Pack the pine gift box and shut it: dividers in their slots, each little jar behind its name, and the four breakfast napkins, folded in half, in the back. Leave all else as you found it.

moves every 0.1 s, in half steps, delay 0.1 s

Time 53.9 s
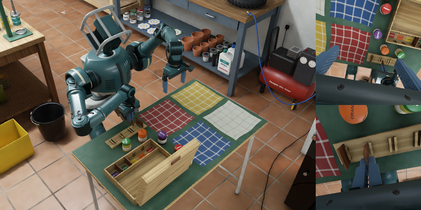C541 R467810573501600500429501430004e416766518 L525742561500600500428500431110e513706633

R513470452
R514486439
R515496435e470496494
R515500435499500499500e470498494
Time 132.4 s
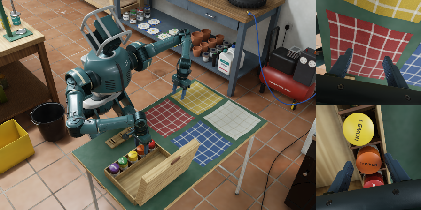C541 R485817527500600500430500571062e410766516 L535807622485598486569500428060e545751706

hold
R500494500
R500486500
R501472501
R502462504
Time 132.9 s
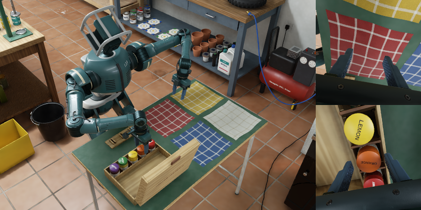C541 R485816527500600500430500571062e410766516 L535807622485598486569500428060e545751706

R503452517
R508452532503500497490
R511464552504502496500
R515482566506502494500
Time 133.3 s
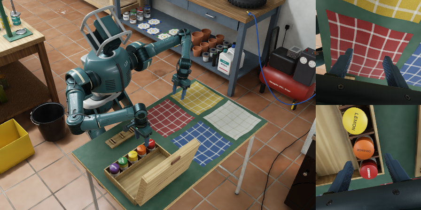C541 R486806532501600501430500571058e411762516 L535807622485598486569500428060e545751706

R518494575506500494500
R518498575507500496500
R515500575508500494500
R515500575507500493500 L500500500500500500492
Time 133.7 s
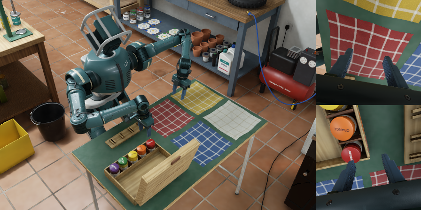C541 R489805547505600505430500571052e415762517 L535807622485598486569500428060e545751706

R516498576507500493500 L500502500
R518498575506500494500 L500506500
R518500575506500494500 L500514500
R516502573506500494500 L500520500
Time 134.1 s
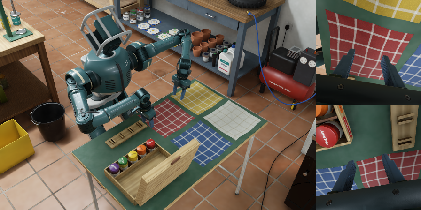C541 R492805563510599509430500571052e421763519 L535808622485598486569500428052e545751706

R516508573507500496500 L500528500
R516520570507500496500 L503532500
R514536560504500496500 L503536500
R513548551503500497500 L503536500e504518496
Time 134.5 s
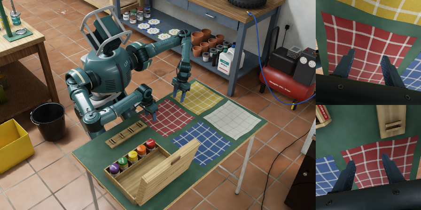C541 R496808578513598514430500572052e429765523 L535814622485598486569500428052e546753705

R511556544 L500536500
R512558536 L500536500
R509552528 L501530499
R508542521 L501524499
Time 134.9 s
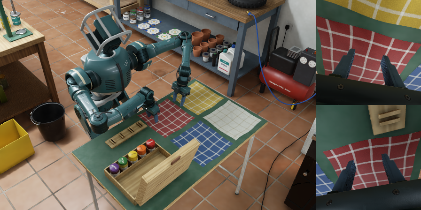C541 R498819586514598514430500571052e435770526 L535821622485598486569500428052e547756705

R505528515 L500516500
R502516510 L500510500
R502508504
hold
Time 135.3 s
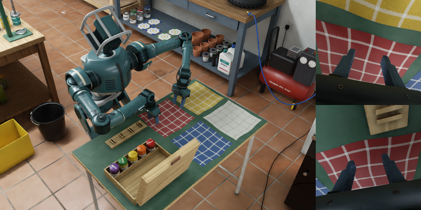C541 R499824589514598514430500571052e437774528 L535825622485598486569500428052e547756704

R500500500
hold
L500500500
R500502500 L500504500
R500508500 L500508500
R500516500 L500516500
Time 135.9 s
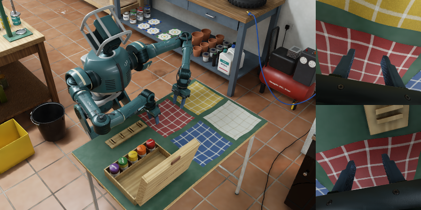C541 R499825589515598514430500572052e437774528 L535825622485598486569500428052e547756704

R500522500 L499522501
R500526500 L499526501
R500526500 L497526500
R499520499500498500500 L499520499
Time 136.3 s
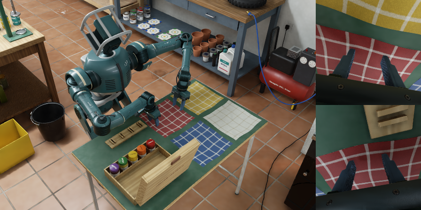C541 R499830589514598514430500572052e437776528 L535830622485598486569500428052e547757703

R500512500 L500512500
hold
hold
L500500500
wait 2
R500502500 L500502500
R500506500 L500506500
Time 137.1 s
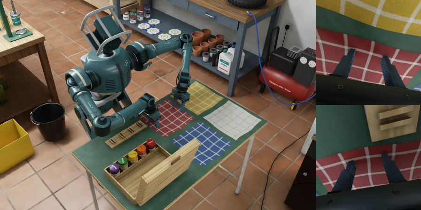C541 R499832589514598515429500571052e437778528 L535832622485598486569500428052e548758703

R499508499 L500508500
R499506499 L500506500
R500506500 L500506500
L500506500
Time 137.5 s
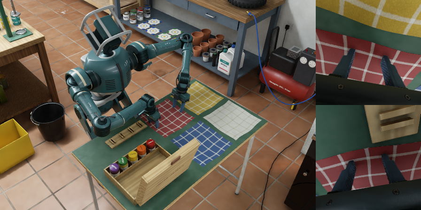C541 R499833589515598515429500571052e437778528 L535833622485598486569500428052e548758702

R500508500 L500506500
L501506499
R500506500 L501508499
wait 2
R500506500500500500500 L500506500
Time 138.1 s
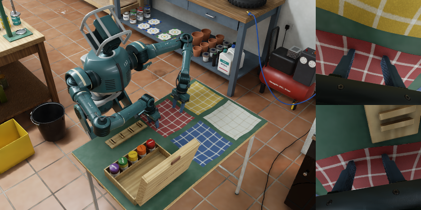C541 R499833589515598514429501571052e437778529 L535834622485598486569500428052e548758702

hold
R500506500500500500500
hold
L501504499
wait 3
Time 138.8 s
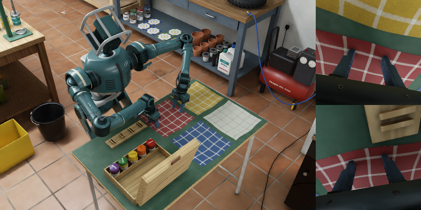C541 R499833589516598514429501571052e437778528 L535834622485598486569500428052e548758702

L500506500
hold
R500506500500500500496 L500506500499498501496
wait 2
L500504500500500500500
L500506500
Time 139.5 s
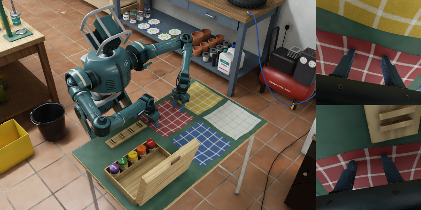C541 R499833589516598514429501571049e437778528 L535834622485598486570500428052e548758702

hold
hold
hold
R500508497500500500495 L501506499500500500495
hold
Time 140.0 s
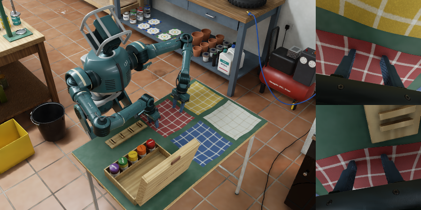C541 R499833589516598514429501571049e437778528 L535834622485598486570500428049e548758702

R501506499
hold
R501506499499502501495 L500506500500500500495
hold
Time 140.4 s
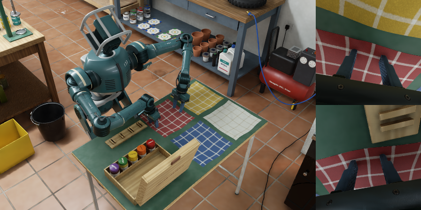C541 R499833589516598514429501571041e436778528 L535834622485598486570500428041e548758702

R499506499500500500500
hold
R500506500500500500495 L500504500500500500495
hold
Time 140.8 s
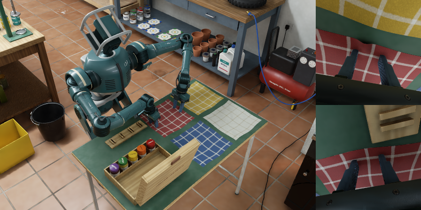C541 R499833589516598514430501571037e436778528 L535834622485598486570500428037e548758702

R501508499 L503506500
hold
R501506499
hold
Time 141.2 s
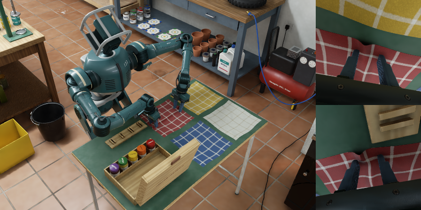C541 R499833589516598514430501571037e436778528 L535834622485598486570500428036e548758702

R501506499499500501495 L500506500500500500495
hold
R499506499500500500500
hold
R500506500500500500496 L501506501500500500495
